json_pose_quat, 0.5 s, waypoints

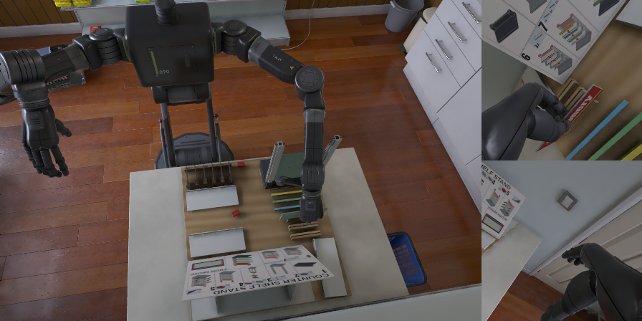R 472 -281 1278, 0 0 -100, 100 0 0, 96, tips 15 -12 123, 21 106 124, 4 106 125, -13 107 122, -28 104 102. L 600 410 912, -23 22 -95, -95 16 27, 0, tips 16 -39 124, 21 -54 126, 4 -51 126, -13 -47 122, -28 -49 109. Base. Camera 930 76 1981, -47 11 -88, 15 99 4
{"right": {"position": [0.472, -0.281, 1.278], "rotation": [0.001, 0.707, 0.707, 0.001], "gripper": 0.096, "thumb": [0.015, -0.012, 0.123], "index": [0.021, 0.106, 0.124], "middle": [0.004, 0.106, 0.125], "ring": [-0.013, 0.107, 0.122], "little": [-0.028, 0.104, 0.102]}, "left": {"position": [0.600, 0.410, 0.912], "rotation": [0.018, 0.628, -0.761, -0.160], "gripper": 0.000, "thumb": [0.016, -0.039, 0.124], "index": [0.021, -0.054, 0.126], "middle": [0.004, -0.051, 0.126], "ring": [-0.013, -0.047, 0.122], "little": [-0.028, -0.049, 0.109]}, "base": [0.000, 0.000, 0.000]}

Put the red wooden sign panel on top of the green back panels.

{"left": {"position": [0.592, 0.411, 0.980], "rotation": [-0.001, 0.630, -0.765, -0.138], "thumb": [0.016, -0.053, 0.119], "index": [0.021, -0.046, 0.123], "middle": [0.005, -0.046, 0.123], "ring": [-0.013, -0.045, 0.121], "little": [-0.027, -0.049, 0.109]}}
